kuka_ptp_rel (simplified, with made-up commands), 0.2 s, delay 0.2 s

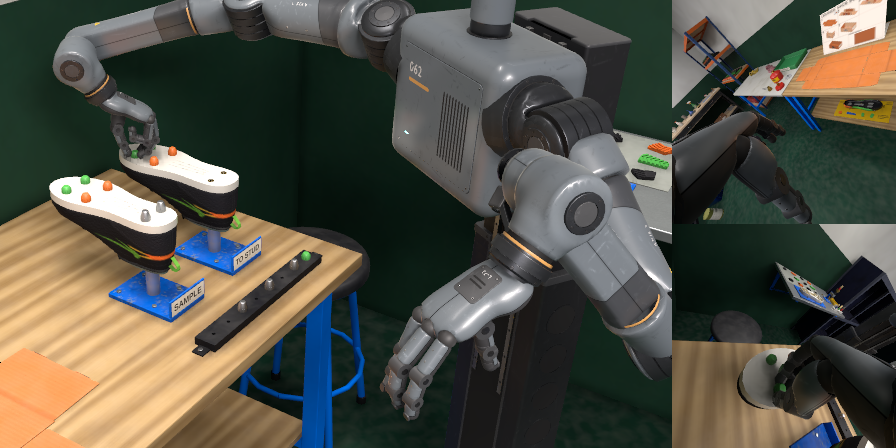R joints 61 76 -85 41 -77 107 -15, 452 -568 195, 2 0 -100, -98 17 -2, 8, tips 15 32 123, 24 57 124, 6 56 124, -13 41 61. L joints -6 50 42 131 64 -102 10, 412 473 382, 0 0 -100, -100 0 0, 96, tips 17 13 122, 29 -106 123, 6 -107 125, -18 -107 121. Torso joints 749. Base. Camera 879 1078 978, -42 -77 -49, -89 45 5

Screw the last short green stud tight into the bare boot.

R: PTP_REL {A1 -6.72, A2 2.67, A3 6.72, A4 0.61, A5 11.77, A6 -4.10, A7 21.64}
R: GRIP(0.0)
R: SET_ring({ring_x 0.0, ring_y 1.0, ring_z -1.4})
L: PTP_REL {A1 -0.02, A2 -0.02, A3 0.05, A4 0.02, A5 0.02, A6 -0.02, A7 -0.01}
